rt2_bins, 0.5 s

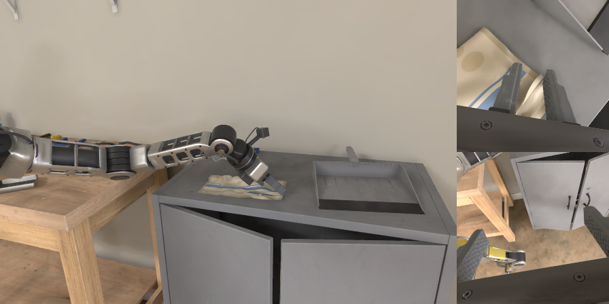R 340 -59 1235, 0 83 -56, 100 4 5, 110. L 568 607 926, 57 42 -71, 59 -81 0, 26. Camera 728 -205 1306, -33 89 -32, 94 33 -3

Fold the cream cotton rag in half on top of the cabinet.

0 128 128 128 128 128 128 0 122 123 151 128 128 128 185
